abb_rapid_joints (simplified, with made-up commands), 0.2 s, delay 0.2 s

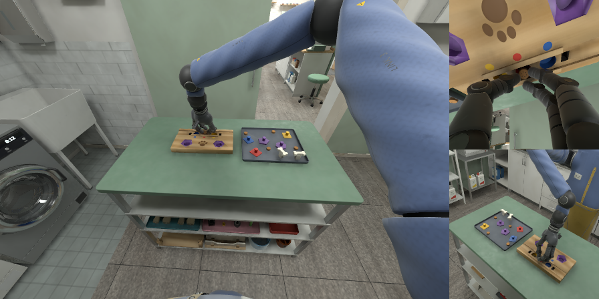R joints 115 2 -119 92 -60 -2 113, 861 152 52, 42 0 -91, 35 92 16, 8, tips 0 -18 176, 15 17 178, -15 8 177. Torso joints 594. Base. Camera 141 3 556, 74 4 -67, 6 -100 0
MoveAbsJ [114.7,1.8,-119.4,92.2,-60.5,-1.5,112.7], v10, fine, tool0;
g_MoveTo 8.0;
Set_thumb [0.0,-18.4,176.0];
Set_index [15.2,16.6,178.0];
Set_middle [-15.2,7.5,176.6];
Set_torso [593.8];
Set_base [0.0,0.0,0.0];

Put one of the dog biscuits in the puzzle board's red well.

MoveAbsJ [114.7,1.8,-119.4,92.3,-60.4,-1.7,112.8], v10, fine, tool0;
g_MoveTo 5.0;
Set_thumb [0.0,-17.9,176.0];
Set_index [15.2,14.6,177.5];
Set_middle [-15.2,7.2,176.4];
